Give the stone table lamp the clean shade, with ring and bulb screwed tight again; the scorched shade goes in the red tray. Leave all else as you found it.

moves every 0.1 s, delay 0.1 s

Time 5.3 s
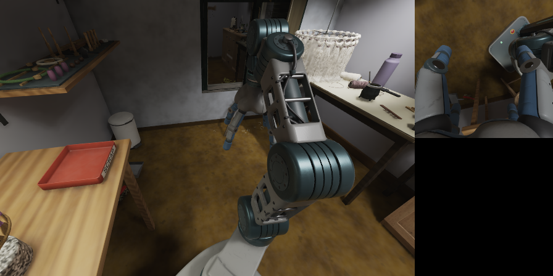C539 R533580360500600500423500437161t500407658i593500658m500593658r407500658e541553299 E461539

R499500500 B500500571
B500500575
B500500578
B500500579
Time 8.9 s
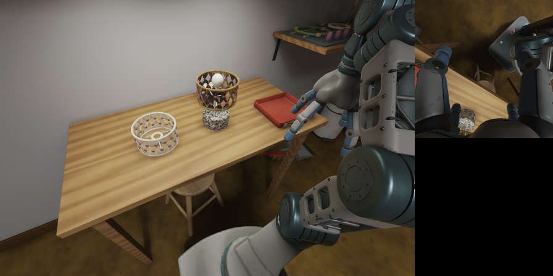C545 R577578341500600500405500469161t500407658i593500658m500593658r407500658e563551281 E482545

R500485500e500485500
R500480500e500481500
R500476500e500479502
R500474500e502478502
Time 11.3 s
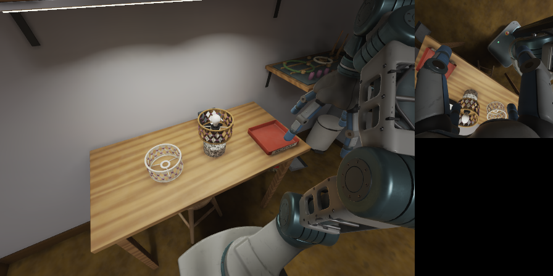C545 R577578341500600500405500469161t500407658i593500658m500593658r407500658e563551281 E482545

hold
R492505507500511500500t500507500i493500500m500493500r507500500
R484511515500524500500t500512500i488500500m500488500r512500500
R476517524500539500500t500511500
R472521528500549500500t500511499i489500499m500489499r511500499
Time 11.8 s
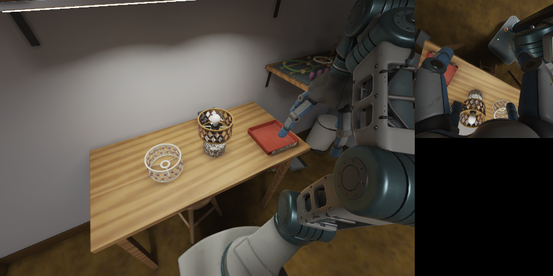C545 R573581345500600500400500492151t500416658i585500658m500585658r415500658e561552284 E482545

R471522529500554500500t500511500i489500500m500489500r511500500
R471520528500556500500t500511500i489500500m500489500r511500500
R473519526500556500500t500512500i488500500m500488500r512500500
R474519525500556500500t500512500i489500500m500489500r511500500
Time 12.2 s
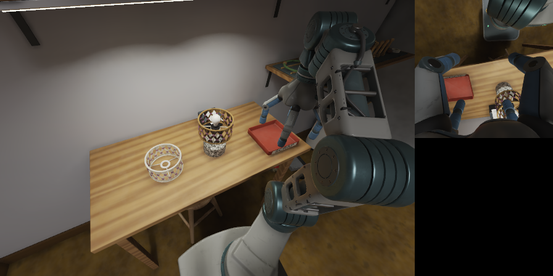C545 R560592358500600499431501573122t500430658i571500658m500571658r429500658e553552291 E482545

R475518525501556500500t500511500i489500500m500489500r511500500
R475517525501556500500t500512500i489500500m500489500r511500500e485498517
R475515524500555500500t500512500i489500500m500489500r511500500
R475514524500555500500t500512500i488500500m500488500r512500500
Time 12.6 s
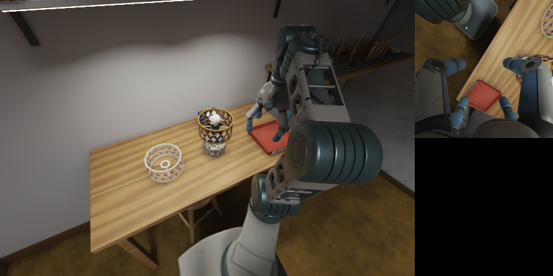C545 R550598367500600499496501600098t500443658i560500658m500560658r440500658e546551299 E482545

R474512525501556500500t500512500i488500500m500488500r512500500
R474511526501556500500t500511500i488500500m500488500r512500500
R474509526501556500500t500505500i489500500m500489500r511500500
R472507527501556500500t500504500i494500500m500494500r506500500
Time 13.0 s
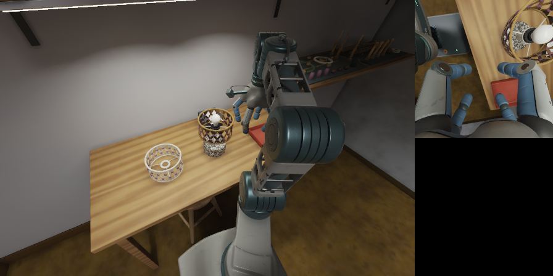C545 R539603378500600499570501571071t500457658i547500658m500547658r453500658e537550309 E482545

R471505528500555499500i498500499m500498499r502500499
R471504529500555499500t500505498i494500498m500494498r506500498e479500527
R470503530500555499500t500501500i498500500m500498500r502500500e479502526
R469501530501556499500e478503528
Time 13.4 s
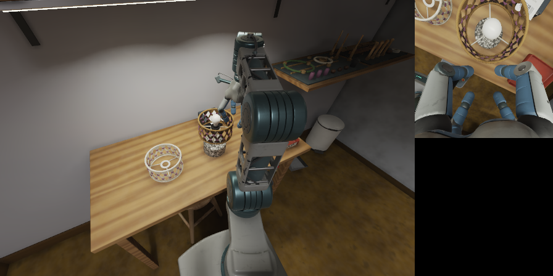C545 R527606390500600499600500498061t500461657i541500657m500541657r459500657e528550321 E482545

R467502531501553500500t500498501e479505530
R470504530501547500500e481507528
R477505523501535500500e485506522
R485504515501522500500e490504514
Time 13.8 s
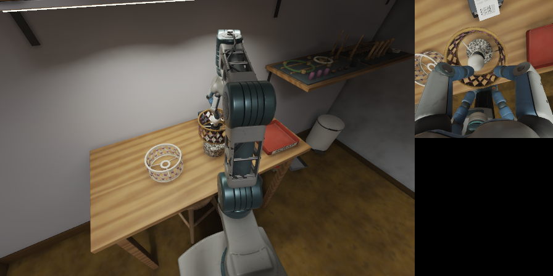C545 R514607403500600499573500432062t500460658i541500658m500541658r459500658e520553333 E482545

R492502507501511500500e495502506
Re499501501
hold
hold
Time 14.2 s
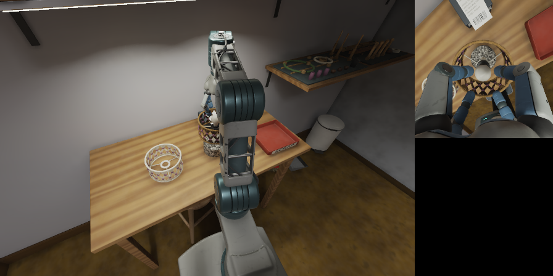C545 R511608405500600500562500421062t500460658i541500658m500541658r459500658e518553335 E482545

hold
hold
R500508501t500501500i498500500m500498500r502500500
R498516502t500504499i494500498m500493498r507500498
R497521502t500502499i497500499m500497499r503500499e497500498
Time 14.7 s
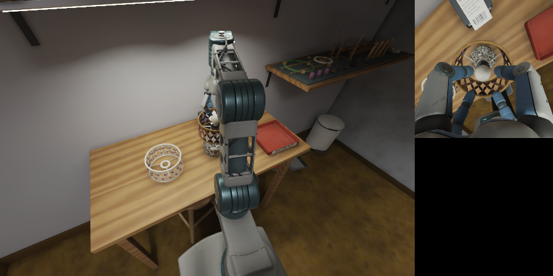C545 R511610406500600500562500422061t500460658i540500658m500540658r460500658e518553335 E482545

R498522501t500501500i499500500m500499500r501500500
R499520500m500502501r498500501
R500515500
R500509500
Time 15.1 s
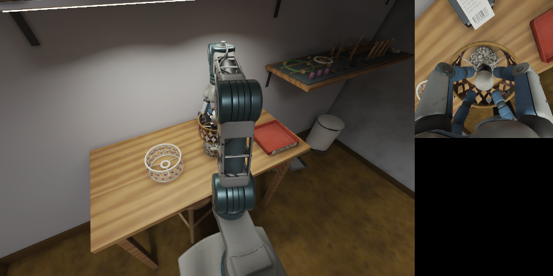C545 R510620406500600500562500422058t500462657i538500657m500538657r462500657e517553334 E482545

hold
hold
hold
Rt500511500i490500500m500489500r511500500
R500500500501499500500t500504499i495500499m500494499r506500499
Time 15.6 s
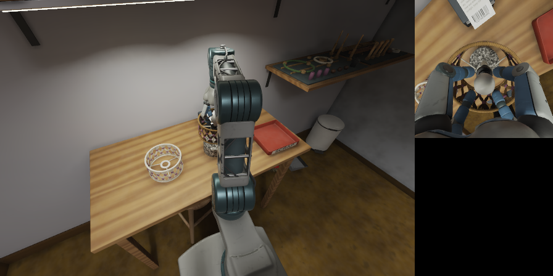C545 R510621406500600500562500422055t500463658i537500657m500537658r463500658e517553334 E482545

R500500500501498500500t500512496i481500494m500481494r519500494
R500499500500498500500t500505500i495500500m500495500r505500500
R500500500500498500500t500502501i502500501m500501501r499500501
R500500500500497500500t500502499i492500497m500491497r508500497
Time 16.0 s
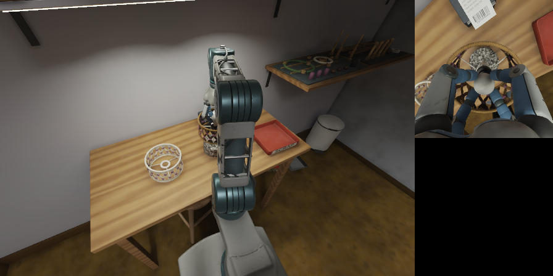C545 R510620406500600501564501423041t500471657i530500657m500530657r471500657e517553334 E482545

R500501500500493500500t500512494i476500489m500475488r524500489
R500502501499489500500t500520489i466500481m500465480r534500481
R500502501500485500500r533500481
R500503501500482500500t500520490i466500480m500465479r534500480
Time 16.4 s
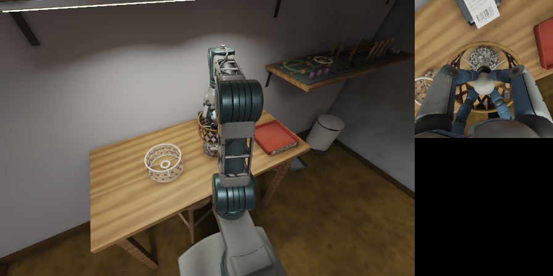C545 R510621406500600500572501431038t500472655i529500656m500529656r472500656e518553334 E482545

R500503500500481500500i465500480m500464479r535500479
R500504501500481500500
R500504501500481500500
R500504501500481500500
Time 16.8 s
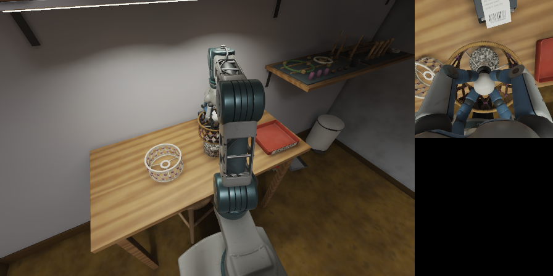C545 R510621406500600501589501455037t500472655i529500656m500528656r473500656e519553335 E482545

R500504501500481500500
R500504501500481500500
R500504501500481500500
R500504501500483500500
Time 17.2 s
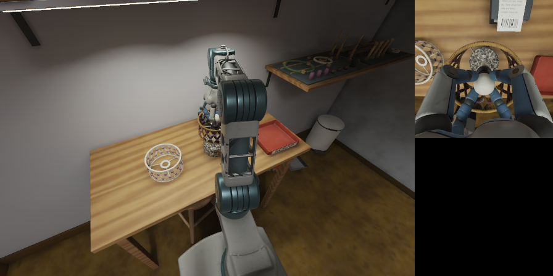C545 R510621406500600501597500477037t500472655i529500656m500528656r473500656e520553335 E482545

R500504501500489500500
hold
hold
R500503501500478500500
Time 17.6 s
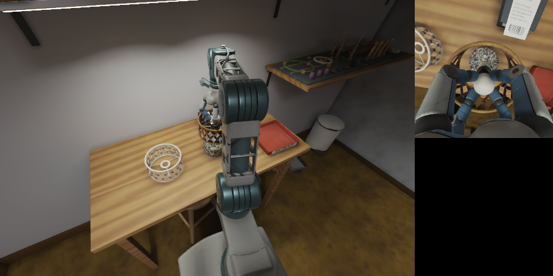C545 R510621406500600501600500491037t500472655i529500656m500528656r473500656e520553335 E482545

R500503501500456500500
R500503501500446500500
R500502501500444500500
R500502502500444500500
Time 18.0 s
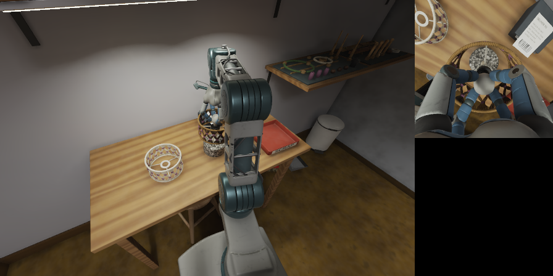C545 R510620406500600501582500557037t500472655i528500656m500528656r473500656e523553335 E482545

R500502502500444500500
R500501502501444500500
R500501502501445500500
R500501502500445500500
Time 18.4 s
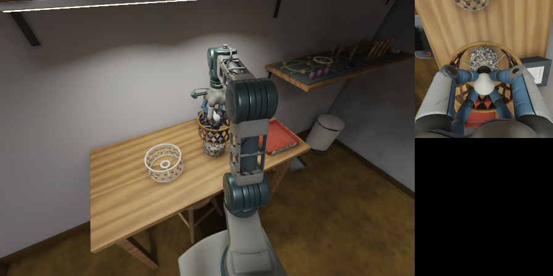C545 R510620406500600501525499597037t500472655i528500656m500528656r473500656e526553335 E482545

R500501502500444500500
R500500502501444500500i465501479r535501478
R499500502501445500500
R499500502501445500500
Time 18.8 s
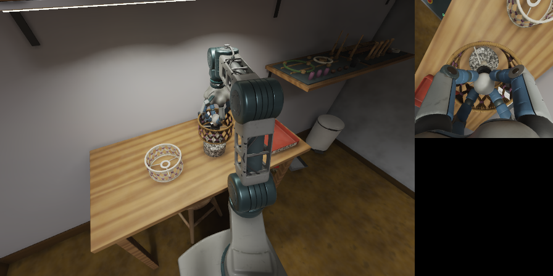C545 R510620406499600500447499585037t500472655i529500656m500528656r473500656e529554336 E482545

R499499502501444500500
R499499502501444500500
R499499502501445500500i465501479m500464478r535501478
R499499502501445500500i465501479r535501478
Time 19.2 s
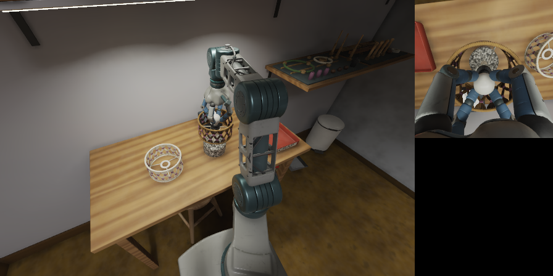C545 R510620406499600500402499521037t500472655i529500656m500528656r473500656e531554337 E482545

R499499502501444500500i465501479r535501478
R499499502501444500500i465501479r535501478
R499499501501445500500i465501479r535501478
R499499501501445500500i465501479r535501478
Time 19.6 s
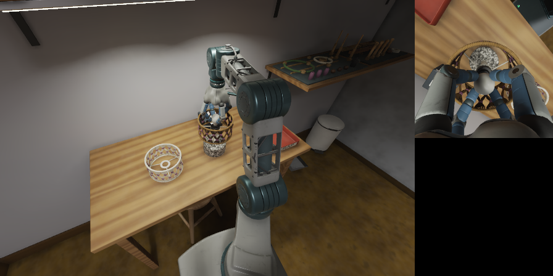C545 R510620406500600500423500436037t500472655i529500656m500528656r473500656e533555338 E482545

R499499501501448500500i465501479r535501478
R499499501501467500500i465501479r535501478
Ri465501479r535501478
R499500501501498501500i465502479r535502478
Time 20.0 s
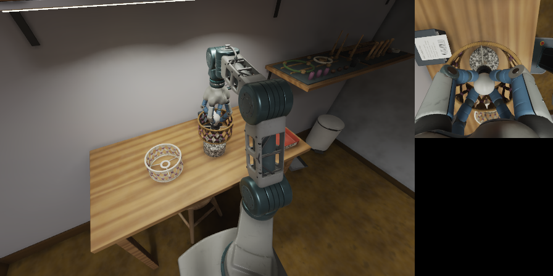C545 R510620406500600500463500407037t500472655i529500656m500528656r473500656e534556338 E482545

Ri465502479r535502478
R499500501500500500500i465502479r535502478
Ri465502479r535502478
Ri465502479r535502478
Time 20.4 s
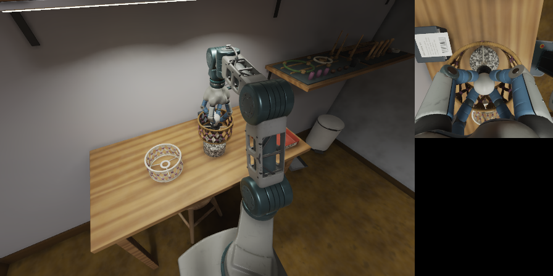C545 R510620406500600500463500407037t500472655i529500656m500528656r473500656e534556338 E482545

Ri465502479r535502478
R499500501501501501500t500510496i481501491m500481491r519501491
R499499501501503501500t500501500i500500501m500501500r500500499
R499499501500505500500t500498500i502500500m500502500r498500500
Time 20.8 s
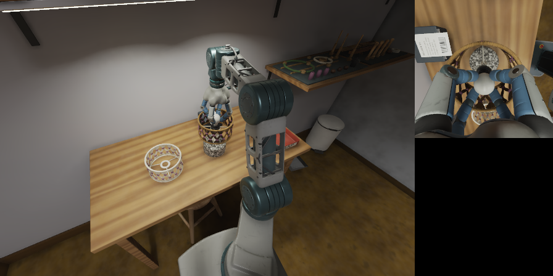C545 R510620406499600501462500407039t500472655i529500656m500529656r472500656e534555338 E482545

R500500501500507500500t500496500i504500500m500504500r496500500
R500500500500519500500
R500500500500537500500
R500500500500549500500i502500500m500502500r497500500e500499499
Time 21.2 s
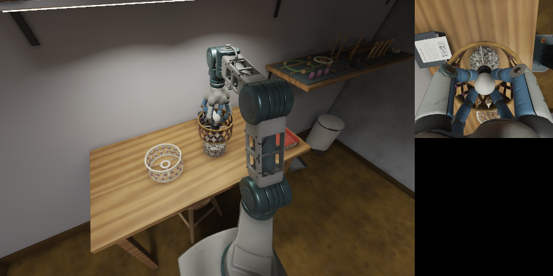C545 R510620406500600501444500417046t500468655i533500656m500533657r469500656e533555338 E482545

R500500499500553501500t500497501i503500501m500503501r496500501
R502500499500554501500r496500501
R500500500500554500500t500496502m500503501
R499500500499554500500i502500500
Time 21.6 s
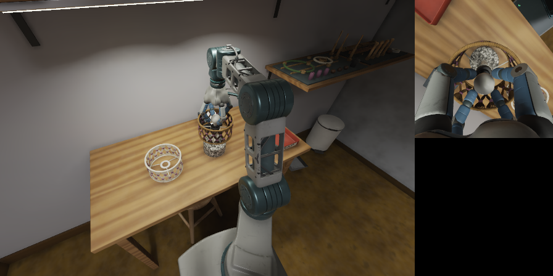C545 R510620406500600501401500490052t500465657i535500657m500535657r465500657e533555337 E482545

R500500500499554501500r498500500
R501500500500554501500t500499500i501500500
R500500500500554500500
R500500500499554500500
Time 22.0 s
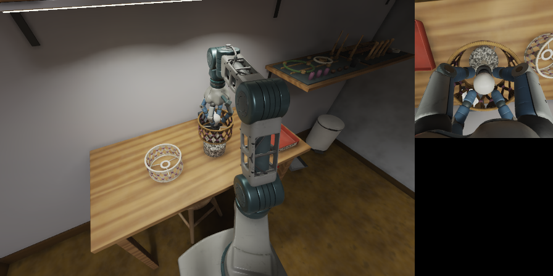C545 R510620406499600501423499564055t500463657i537500657m500536658r463500657e530554336 E482545

R500500500499554500500
R500500500500554500500
R500500500500554500500
R500500500500554500500
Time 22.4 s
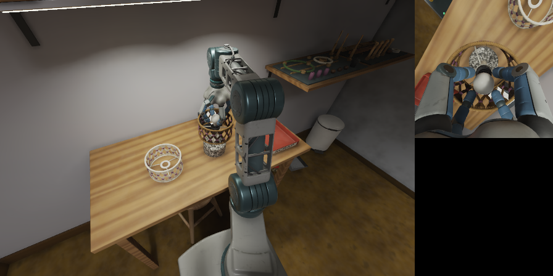C545 R510620406500600501481499598055t500463657i537500657m500537658r463500657e527553336 E482545

R500500500500554500500
R500499500500554501500
R500499500500554501500
R501500500500553500500
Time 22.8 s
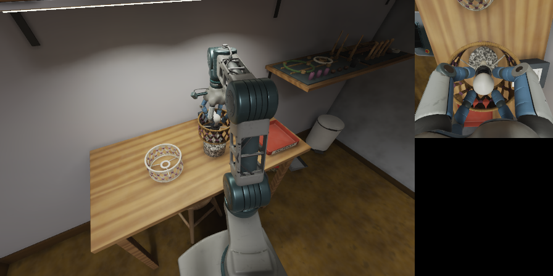C545 R510620406499600501565500576055t500463657i537500657m500537658r463500657e524553335 E482545

R500500500500553500500
R499500499500554500500
R500500499500554501500
R500500500500554501500
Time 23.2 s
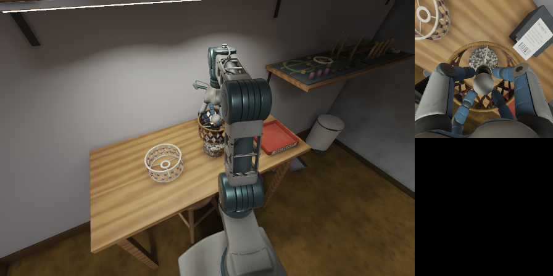C545 R510620406499600501600501508055t500463657i537500657m500537658r463500657e520553334 E482545

R500500500499554500500e496501501
R500500500499554500500
R500500500500554500500
R500500500500542500500
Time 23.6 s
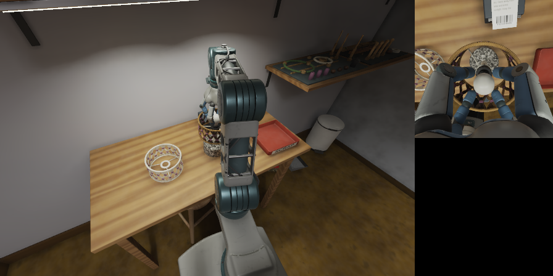C545 R510620406499600500582501442055t500463657i537500657m500537658r463500657e518553334 E482545

R499500500500521500500
hold
hold
R500500500500499500500t500506500i495500500m500495500r505500500
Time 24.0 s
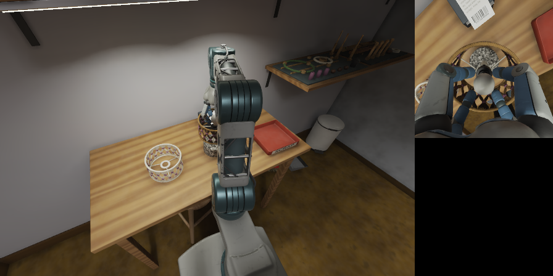C545 R510620406499600501562501421055t500463657i537500657m500537658r463500657e517553334 E482545

R501500500500498500500t500510500i490500500r510500500
R501500500500498500500t500505500m500495500
R500500500500498500500t500505500i496500500m500495500r504500500
R500500500500498500500t500501500i501500500m500498500r499500500
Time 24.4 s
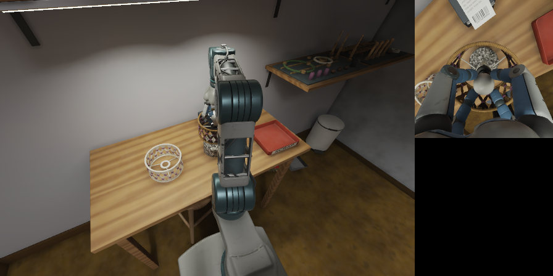C545 R510620406499600501563501423044t500470658i530500658m500532658r470500658e517553334 E482545

R500500500500494500500t500509497i489500496m500488496r511500496
R500500500500476500500t500515493i477500489m500478489r523500489
R500500500500457500500t500518491i472500486m500473486r528500486
R500499500500448500500t500516493i475500488m500476488r525500488
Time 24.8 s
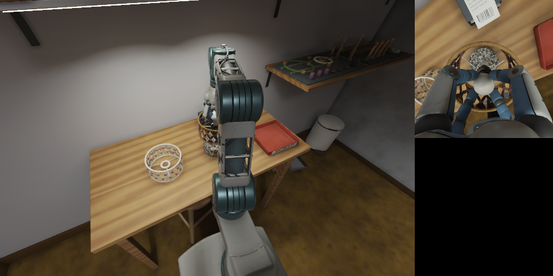C545 R510620406499600500585501448038t500472657i528500657m500529657r471500657e519553334 E482545

R500499500501446500500
R500499500501445500500t500516493i475500488m500475488r525500488
R500499500501445500500
R500499500500445500500
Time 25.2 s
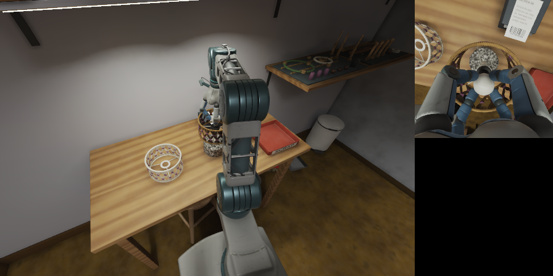C545 R510620406499600501599500515038t500472657i528500657m500529657r471500657e522553334 E482545

R501499500500445500500
R501499501500446500500
R501499501501446500500
R500499501501445500500
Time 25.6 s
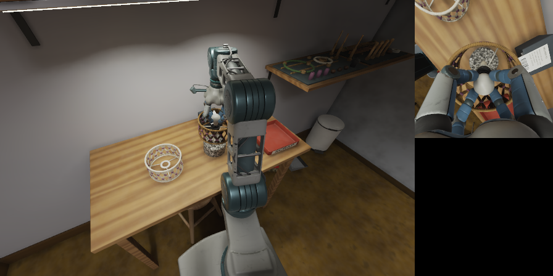C545 R510620406499600500550500587038t500472657i528500657m500529657r471500657e525553335 E482545

R500499501501445500500
R500499501501446500500
R500499501501446500500
R500499501501445499500
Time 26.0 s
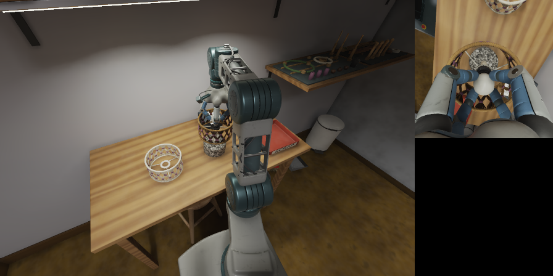C545 R510620406499600501473499596038t500472657i528500657m500529657r471500657e528553336 E482545

R500499501500445499500
R500499501500446500500
R500499501500446500500
R500499501501445500500
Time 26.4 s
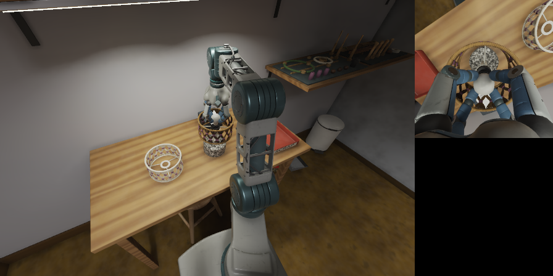C545 R510620406500600500417500556038t500472657i528500657m500529657r471500657e530554337 E482545

R500499501501445500500e510503502
R500499501501446500500
R500499501500446500500
R499499501500445500500
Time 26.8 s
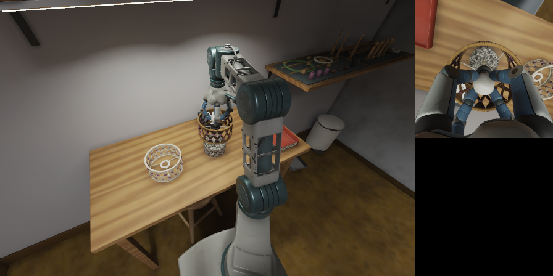C545 R510619406500600501402500480038t500472657i528500657m500529657r471500657e533555337 E482545

R500499501501445500500
R500499500501446500500
R499499500501449500500
R500499500500467500500
